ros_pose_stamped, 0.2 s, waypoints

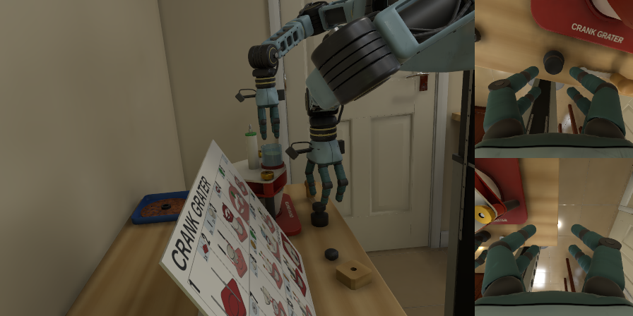R 403 -269 180, 0 0 -100, 0 -100 0, 51, tips 19 -34 131, 19 33 131, -19 33 131, -19 -33 131. L 301 1 76, 0 0 -100, 22 -97 0, 44, tips 18 30 131, 19 -30 131, -19 -29 131, -19 30 131. Base. Camera 480 814 414, 2 -96 -27, -99 0 -10
right_pose: {position: {x: 0.4032, y: -0.2690, z: 0.1796}, orientation: {x: 1.000, y: 0.002, z: 0.000, w: 0.001}}
right_gripper: {position: 0.0507}
right_thumb: {thumb_x: 0.0186, thumb_y: -0.0335, thumb_z: 0.1310}
right_index: {index_x: 0.0186, index_y: 0.0334, index_z: 0.1313}
right_middle: {middle_x: -0.0186, middle_y: 0.0325, middle_z: 0.1309}
right_ring: {ring_x: -0.0186, ring_y: -0.0328, ring_z: 0.1308}
left_pose: {position: {x: 0.3009, y: 0.0006, z: 0.0763}, orientation: {x: 0.994, y: 0.112, z: 0.000, w: 0.001}}
left_gripper: {position: 0.0441}
left_thumb: {thumb_x: 0.0184, thumb_y: 0.0304, thumb_z: 0.1309}
left_index: {index_x: 0.0186, index_y: -0.0299, index_z: 0.1310}
left_middle: {middle_x: -0.0186, middle_y: -0.0295, middle_z: 0.1307}
left_ring: {ring_x: -0.0186, ring_y: 0.0300, ring_z: 0.1306}
base: {forward: 0.0000, left: 0.0000, turn_left: 0.000}

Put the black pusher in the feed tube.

right_gripper: {position: 0.0510}
right_thumb: {thumb_x: 0.0186, thumb_y: -0.0335, thumb_z: 0.1311}
right_index: {index_x: 0.0186, index_y: 0.0335, index_z: 0.1313}
right_middle: {middle_x: -0.0186, middle_y: 0.0325, middle_z: 0.1308}
right_ring: {ring_x: -0.0186, ring_y: -0.0331, ring_z: 0.1308}
left_pose: {position: {x: 0.3013, y: 0.0018, z: 0.0573}, orientation: {x: 0.994, y: 0.112, z: 0.000, w: 0.001}}
left_gripper: {position: 0.0442}
left_thumb: {thumb_x: 0.0184, thumb_y: 0.0305, thumb_z: 0.1309}
left_index: {index_x: 0.0186, index_y: -0.0302, index_z: 0.1310}
left_middle: {middle_x: -0.0186, middle_y: -0.0289, middle_z: 0.1306}
left_ring: {ring_x: -0.0186, ring_y: 0.0303, ring_z: 0.1307}
base: {forward: -0.0001, left: -0.0001, turn_left: 0.000}
